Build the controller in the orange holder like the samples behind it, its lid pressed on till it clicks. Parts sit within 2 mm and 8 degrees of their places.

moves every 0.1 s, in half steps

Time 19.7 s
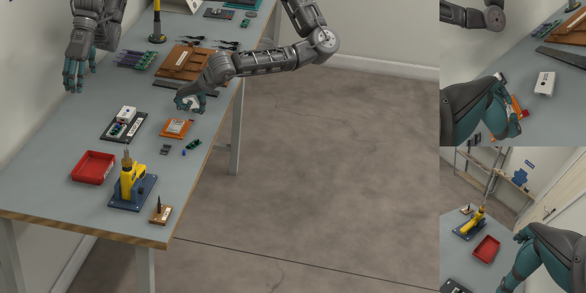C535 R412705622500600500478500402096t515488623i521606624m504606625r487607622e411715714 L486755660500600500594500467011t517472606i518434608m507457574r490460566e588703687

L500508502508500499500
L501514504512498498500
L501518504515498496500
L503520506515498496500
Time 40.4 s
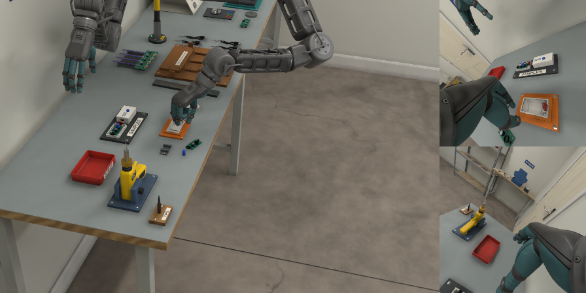C535 R412705622500600500478500402096t515488623i521606624m504606625r487607622e411715714 L482752642496600498592504539009t515471625i515436626m506457574r490460566e586710693

L516500452502582500500
L516500454502582500500e463462437
L513498457500580500500
L511498461500572500500
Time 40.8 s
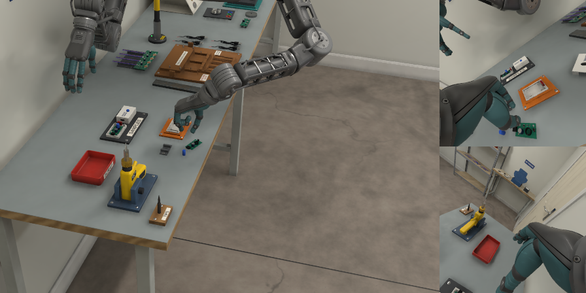C535 R412705621500600500478500402096t515488623i521606624m504606625r487607622e411715714 L485752632496600501598504480009t515471625i515436626m506457574r490460566e579701680

L508502467500562500500
L507506475500548500500
L506510483500534498500
L503512490498520498500
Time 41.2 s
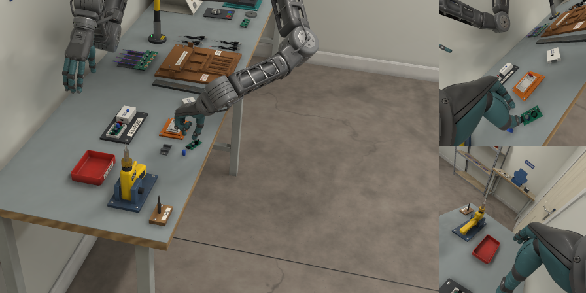C535 R412705621500600500478500402096t515488623i521606624m504606625r487607622e411715714 L487753626496600503585505448009t515471625i515436626m506457574r490460566e568698673

L500510496
L500506500500502500500
L502502500
hold
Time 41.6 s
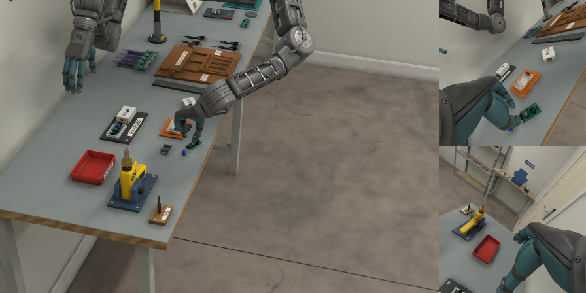C535 R412705622500600500478500402096t515488623i521606624m504606625r487607622e411715714 L487755625496600502582504442009t515471625i515436626m506457574r490460566e566698672

hold
L502502502
L505506505
L509510509498500498500
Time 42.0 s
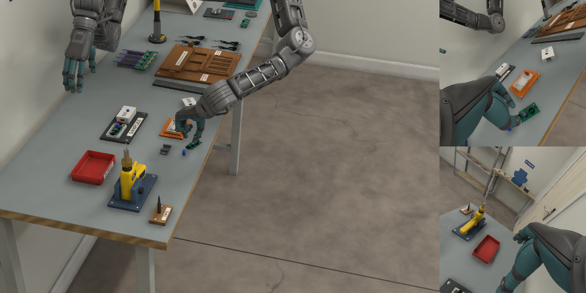C535 R412705622500600500478500402096t515488623i521606624m504606625r487607622e411715714 L488755626497600502582504443009t515471625i515436626m506457574r490460566e567698672

L511514511
L511518509
L507520505
L504518502
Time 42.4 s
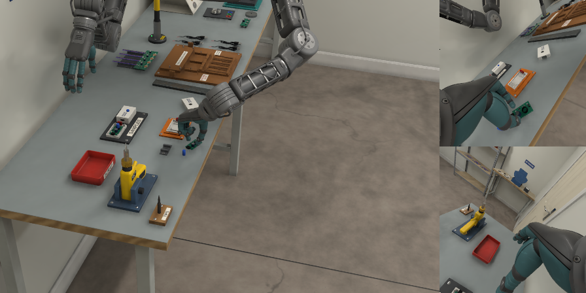C535 R412705622500600500478500402096t515488623i521606624m504606625r487607622e411715714 L490759628497600502582503442009t515471625i515436626m506457574r490460566e569700674

L502516502
L500512502
L500508500
hold
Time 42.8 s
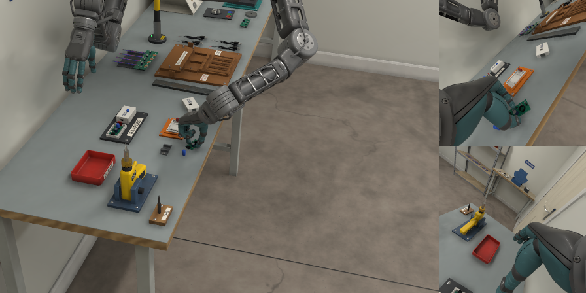C535 R412705622500600500478500402096t515488623i521606624m504606625r487607622e411715714 L490762628498600502582503442009t515471625i515436626m506457574r490460566e568701675

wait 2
Lt500494500i500506500
hold
Li501506500
Lt500495500i501506500
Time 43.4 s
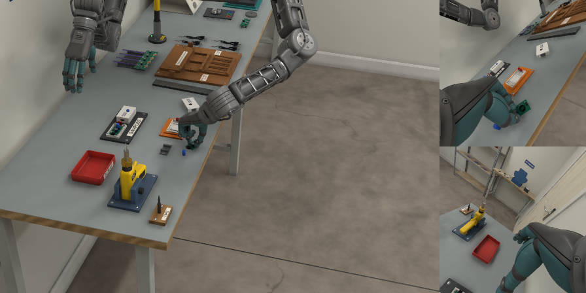C535 R412705622500600500478500402096t515488623i521606624m504606625r487607622e411715714 L490761628497600502582503442002t515466625i516441626m506457574r490460566e568701675

Lt500495500i501506500
Lt500496499i500504499m500500499
Lt501492497i501508497m500500497r500500497
hold
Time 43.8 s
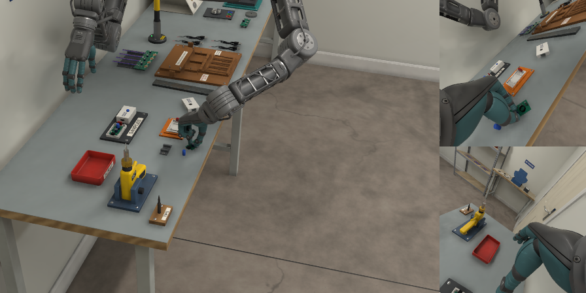C535 R412705622500600500478500402096t515488623i521606624m504606625r487607622e411715714 L490761628497600502582503442000t515465625i516443626m506457573r490460565e568701675

L500496500t501489497i502510497m500500497r500500497
L500486500m500500497r500500497
L498472502t501490498m500500497
L498462504500498500500
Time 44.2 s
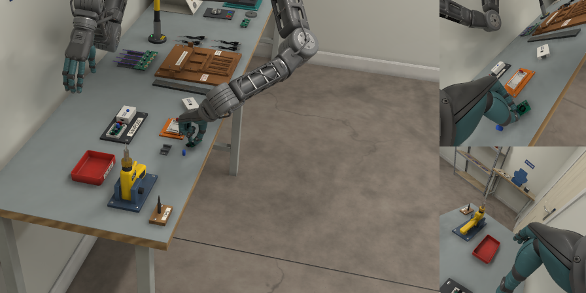C535 R412705622500600500478500402096t515488623i521606624m504606625r487607622e411715714 L490758628497600502582503442000t515464625i516443626m506456569r490460561e569700674

L490460515500492500500m500500497r500499497
L478466530500484500500
L468478544500476500500e527504513
L459490553500470500500i501511497m500499498r500499498
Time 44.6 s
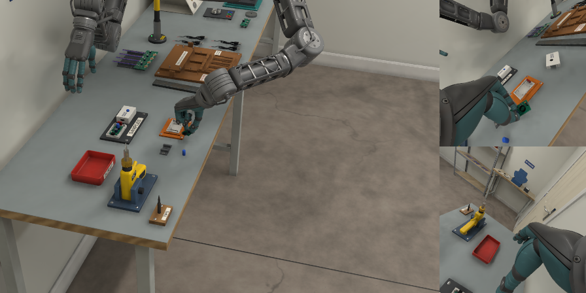C535 R412705622500600500478500402096t515488623i521606624m504606625r487607622e411715714 L485751634498600501588503452000t515464625i516443626m506456567r490459558e574700676

L459498557502468500500
L459502557502468500500
L464508548500472500500
L474514533500480502500
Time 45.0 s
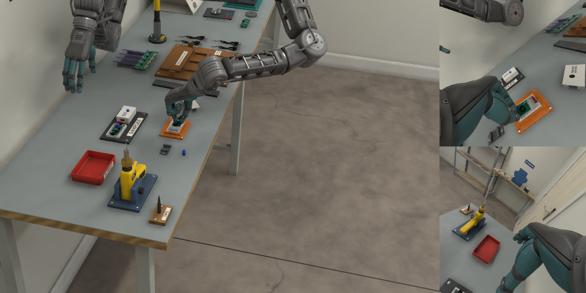C535 R412705622500600500478500402096t515488623i521606624m504606625r487607622e411715714 L477751646498600501596502473000t515464625i516443627m506455565r490458557e577703681

L485516520500488502500
L495516507
L500510500
L500504498
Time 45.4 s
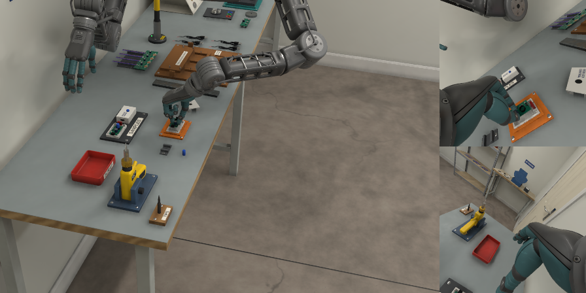C535 R412705622500600500478500402096t515488623i521606624m504606625r487607622e411715714 L475755648497600501598503478000t515464625i516443627m506455565r490458557e578705682

hold
hold
hold
L500502500
L500506500500502502500
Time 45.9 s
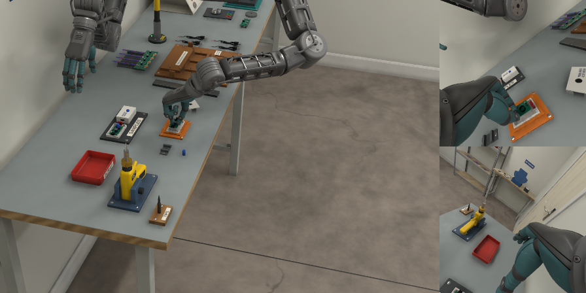C535 R412705622500600500478500402096t515488623i521606624m504606625r487607622e411715714 L475755648497600500598503478000t515464625i516443627m506455565r490458557e577705682

L502508502501504504500
L502508502
L502508500500502502500
L500508500
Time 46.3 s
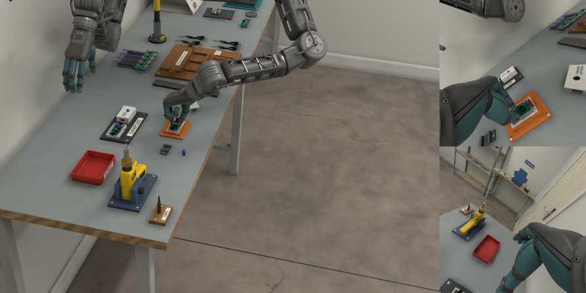C535 R412705622500600500478500402096t515488623i521606624m504606625r487607622e411715714 L475757648495600501597505476000t515464625i516443627m506455565r490458557e578706683

L500506500
L500506500
hold
L500504500
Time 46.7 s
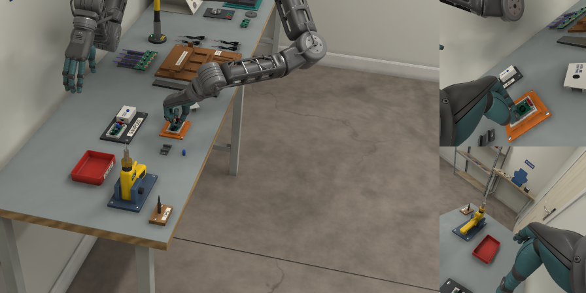C535 R412705622500600500478500402096t515488623i521606624m504606625r487607622e411715714 L475758648495600501597505476000t515464625i516443627m506455565r490458557e578706684

L500504500
L500504500
hold
L500500500
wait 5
Lt501492497i502509497m500500499
Lt500497499i500504499
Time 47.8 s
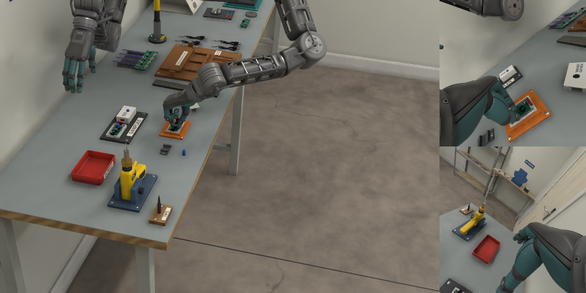C535 R412705622500600500478500402096t515488623i521606624m504606625r487607622e411715714 L475758648495600501597505476000t515464625i516443627m506455565r490458557e577706684

Lt500501500i500499500m500500501
Lt500502500i499497500m500500501
Lt500505500i499495500
Lt500509500i499491499m500501503r500501503
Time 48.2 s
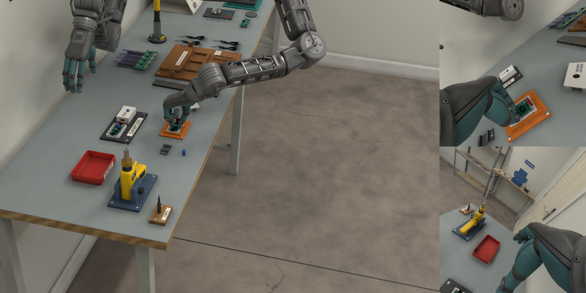C535 R412705622500600500478500402096t515488623i521606624m504606625r487607622e411715714 L475758648495600501597505476003t515467625i515441627m506455566r490458557e577706684

Lt500508499i499493499m500501505r500501505
Lt500503499i500497499m500499504r500501505
Lt500499499m500499503r500501506
Lm500500502
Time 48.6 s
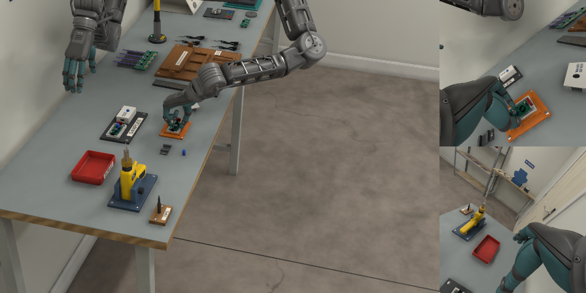C535 R412705622500600500478500402096t515488623i521606624m504606625r487607622e411715714 L475758648495600501597505476013t515473624i515435626m507455570r490459563e577706684

Lt500498500i500501500m500500502
L500494500m500500502
L500486500r500500501
L501478494
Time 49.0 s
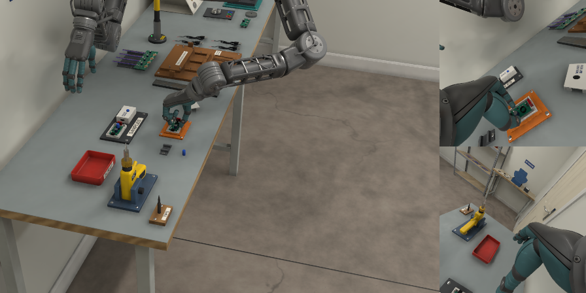C535 R412705622500600500478500402096t515488623i521606624m504606625r487607622e411715714 L475757648495600501597505476010t515471624i515435626m507456572r490460565e578706683

L501474488m500501501
L505478472
L510488455
L512496435500498500500m500500501
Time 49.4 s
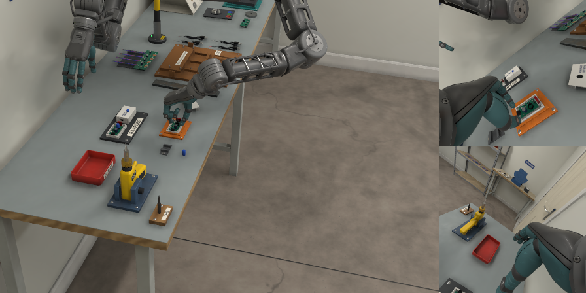C535 R412705622500600500478500402096t515488623i521606624m504606625r487607622e411715714 L476753644495600501597505476010t515471624i515436626m507456573r490460566e577704681

L514500423
L517500415
L517500415
L514498421500498500500
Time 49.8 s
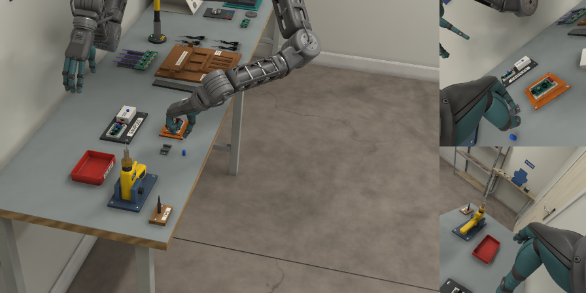C535 R412705622500600500478500402096t515488623i521606624m504606625r487607622e411715714 L479753627495600501597506477010t515471624i515436626m507456574r490460566e570701676

L513500431
L510500449
L506500468
L504500484
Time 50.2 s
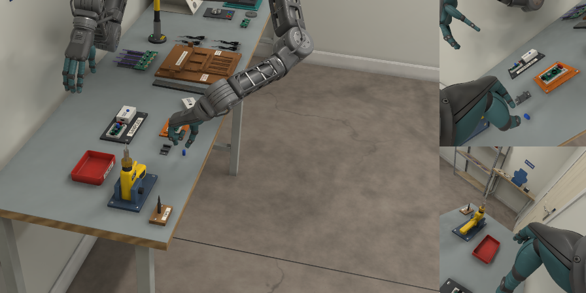C535 R412705622500600500478500402096t515488623i521606624m504606625r487607622e411715714 L482752613495600501597506478010t515471624i515436626m507456574r490460566e564698672

hold
hold
L502504502
L503508506
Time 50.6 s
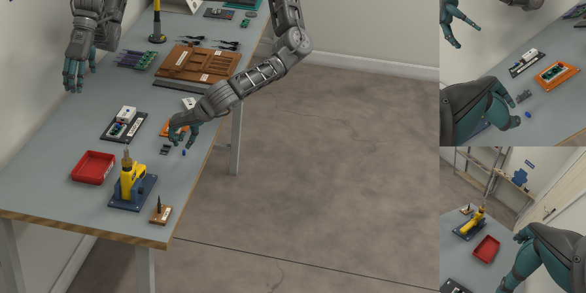C535 R412705622500600500478500402096t515488623i521606624m504606625r487607622e411715714 L482753613495600501597505478010t515471624i515436626m507456574r490460566e564698672

L504512513
L506518517
L504522515
L503522510
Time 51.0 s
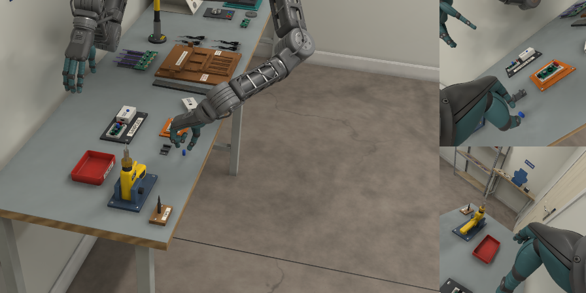C535 R412705622500600500478500402096t515488623i521606624m504606625r487607622e411715714 L483756615495600501597505478010t515471624i515436626m507456574r490460566e566700674

L501522506
L502520502
L500514500
L500510498
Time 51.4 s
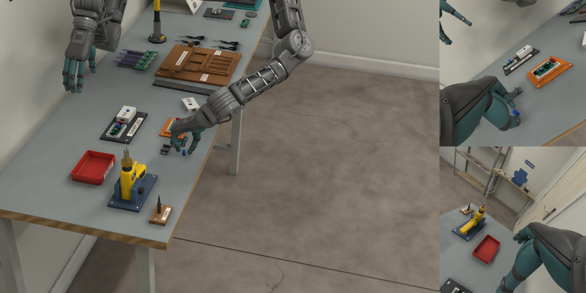C535 R412705622500600500478500402096t515488623i521606624m504606625r487607622e411715714 L484761617495600501597505478010t515471624i515436626m507456574r490460566e565702675

hold
hold
hold
Lt500496500i501506500
hold
